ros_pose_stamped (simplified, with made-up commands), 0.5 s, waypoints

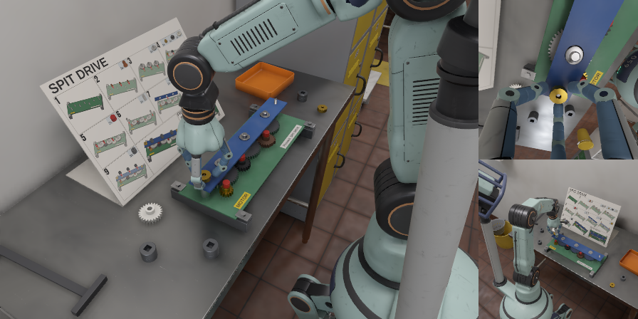R 345 99 958, -1 -1 -100, -99 15 0, 36, tips 0 -26 146, 22 13 146, -22 13 147. Base. Camera 9 547 1499, 36 -65 -67, -87 -50 1
pose: {position: {x: 0.3449, y: 0.0986, z: 0.9580}, orientation: {x: 0.651, y: -0.759, z: 0.001, w: 0.005}}
gripper: {position: 0.0360}
thumb: {thumb_x: 0.0000, thumb_y: -0.0263, thumb_z: 0.1462}
index: {index_x: 0.0223, index_y: 0.0128, index_z: 0.1463}
middle: {middle_x: -0.0223, middle_y: 0.0132, middle_z: 0.1466}
base: {forward: 0.0000, left: 0.0000, turn_left: 0.000}

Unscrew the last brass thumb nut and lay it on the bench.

pose: {position: {x: 0.3448, y: 0.0985, z: 0.9573}, orientation: {x: 0.376, y: -0.927, z: 0.000, w: 0.005}}
gripper: {position: 0.0367}
thumb: {thumb_x: 0.0000, thumb_y: -0.0258, thumb_z: 0.1461}
index: {index_x: 0.0225, index_y: 0.0136, index_z: 0.1466}
middle: {middle_x: -0.0235, middle_y: 0.0137, middle_z: 0.1466}
base: {forward: -0.0005, left: -0.0001, turn_left: 0.000}
